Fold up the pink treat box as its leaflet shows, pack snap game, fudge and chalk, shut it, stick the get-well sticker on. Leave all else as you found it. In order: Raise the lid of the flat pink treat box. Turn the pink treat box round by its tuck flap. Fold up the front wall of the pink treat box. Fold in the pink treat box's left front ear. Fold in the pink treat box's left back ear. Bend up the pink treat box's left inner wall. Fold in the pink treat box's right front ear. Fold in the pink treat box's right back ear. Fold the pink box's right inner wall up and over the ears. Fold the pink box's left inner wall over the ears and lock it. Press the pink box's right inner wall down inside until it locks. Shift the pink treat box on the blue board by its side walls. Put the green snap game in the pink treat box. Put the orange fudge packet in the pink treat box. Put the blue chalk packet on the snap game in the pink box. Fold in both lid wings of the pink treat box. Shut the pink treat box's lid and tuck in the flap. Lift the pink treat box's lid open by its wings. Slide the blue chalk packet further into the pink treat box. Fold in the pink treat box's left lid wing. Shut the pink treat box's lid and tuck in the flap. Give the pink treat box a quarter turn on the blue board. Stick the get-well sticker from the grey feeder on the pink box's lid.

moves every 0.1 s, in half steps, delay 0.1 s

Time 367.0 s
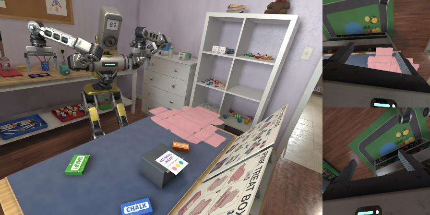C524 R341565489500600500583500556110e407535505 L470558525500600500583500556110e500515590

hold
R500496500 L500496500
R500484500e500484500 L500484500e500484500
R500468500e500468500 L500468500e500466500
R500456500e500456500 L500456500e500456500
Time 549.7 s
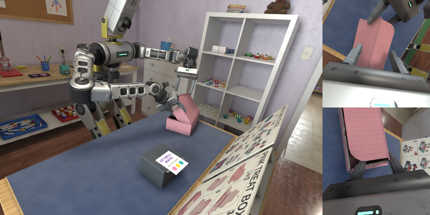C524 R534592455571563531570435472057e431556404 L537571477489590459406504534072e528538568

hold
L500520500503504506500
L497540500505508512500
L496550501506508513500
L497546503504508510490
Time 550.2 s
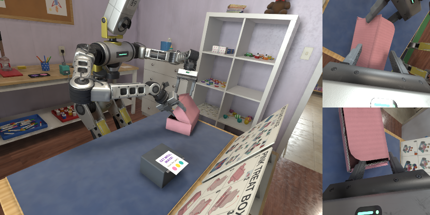C524 R534592455571563531570435472057e431556404 L537575477484591461407499537072e528540566

L500534500496506493500
L503522497490502477486
R500498500499498499500 L506512497487500471500
R500498500 L506512497487500474493
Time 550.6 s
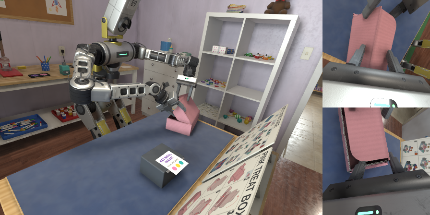C524 R534593455571563531570435472057e431556404 L537583477486591460408504540056e527544568

L509510498490500477500
L509508498493500480492
L510506496494498484493
L507506496495498488493
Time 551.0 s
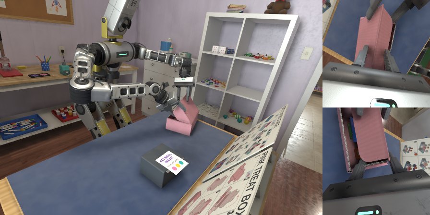C524 R534593455571563531570434473057e431556404 L539584476503588452411524539041e527545573

L509504498496500490500
L506504497496500493500
L506502497499500496500
hold
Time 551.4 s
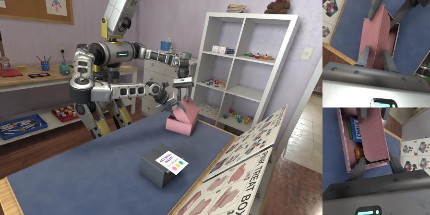C524 R534593455571563531570434472057e431556404 L540585475509586449413531538034e527545574

hold
hold
R499500501500500500523
hold
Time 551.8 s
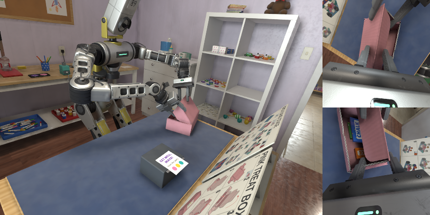C524 R534592455571563531570434472062e431556404 L540585475509586450413531538034e527545574

hold
R501502499
R484486491 L503502500
R450456475501500501500
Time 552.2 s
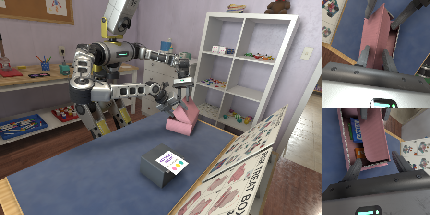C524 R533591455571563531570434472080e430555403 L540585475509586450413531538034e527545574

R456458448511506509500
R500494425526514520500
R540528413538520528469
R557540417542522532500
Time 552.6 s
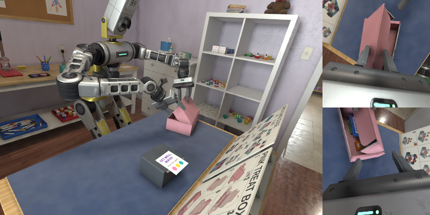C524 R529587443567566534574446460080e424551401 L540584475509586450413531538035e527545574

R566546439542522532460
R579554472541522531470
R584560498538520528475
R577558511534518526500
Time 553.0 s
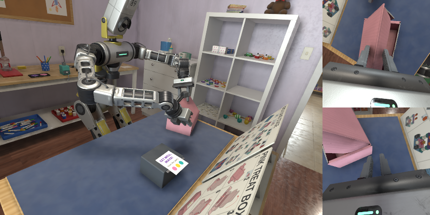C524 R545598432558568546574479436009e438556407 L540584475509586450413531538035e527545574

R567554521527516521490
R550544538515512514500
R530536551
R506520543
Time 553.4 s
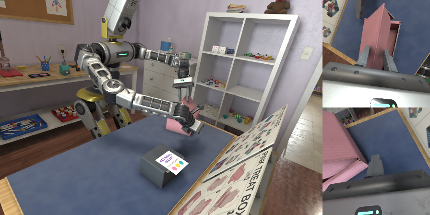C524 R557608439554566552569500428000e456560421 L540584475509586450413531538035e527545574

R490508528500500500500
R488502511
hold
hold
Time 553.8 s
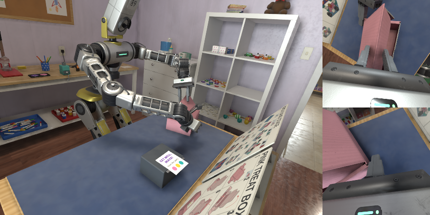C524 R556610444554567551569500427000e455562421 L540584475509586450413531538035e527545574

L497512503495500488500
L490522507490500477500
L485528508489500472500e497512530
L487528506489500472500
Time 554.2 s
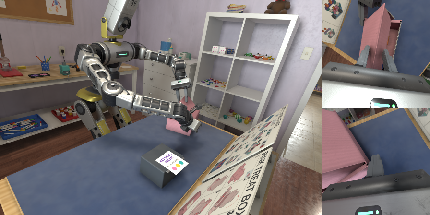C524 R556610444554567552569500428000e455562421 L538588476520581445418545536035e527547578

L488528505489500472500
R501500501 L490528504490500474500
L490530504490500474500
L491528502491500478500
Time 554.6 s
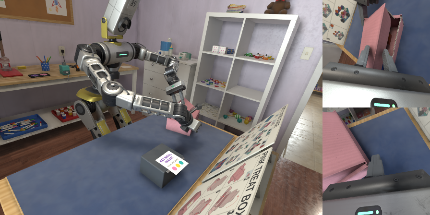C524 R556610444554567552569500428000e455562420 L536592477534572440427561532035e526551582

L491520502503498506500
L489512502514496536511
L487510501517496543500
L486514502515498538515
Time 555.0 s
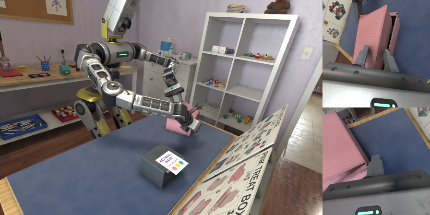C524 R556610444554567552569500428000e455562421 L534596478528577443421552532046e525553582

L486520502510500529500
L487522504507502520505
L489528502
L493530501
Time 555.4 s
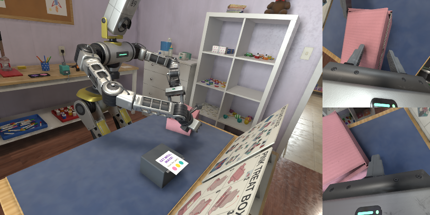C524 R556610444554567552569500428000e455562421 L532600479513585449413535536061e526552579

L494530500
L497528500
L497518500
hold
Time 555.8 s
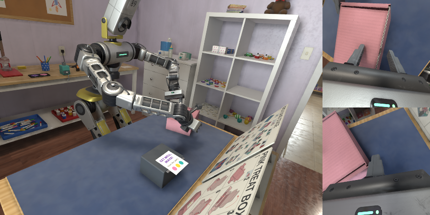C524 R556610444554567552569500428000e455562421 L531605479513585449413535536061e525555579

hold
R503462500497500503500 L498466510504494507500e507472505
R504426504490500509500 L497432524505486514494
R513430515473498527500 L500440559507468529500
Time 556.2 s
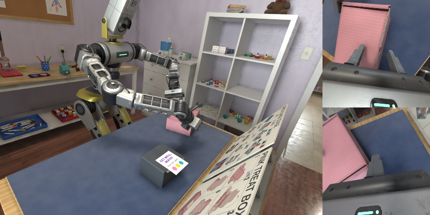C524 R557602444552570549569500428000e456557419 L531598481512586451410531532059e526550580

R520468522461498543500 L496482592510452544460
R521502521462498539500 L499516589509452543463
R511530512474500525500 L498538564507464532475
R503554503488500511500 L498558531505482517500
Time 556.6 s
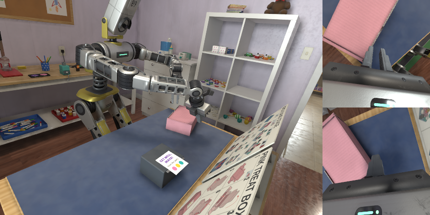C524 R560599448532589532570500429000e469546430 L530598497502591458400505505003e525549591

R500562503496500504500 L501568510503494506500
R488544505 L513546496
R478514509 L523516493
R469500501 L527500497
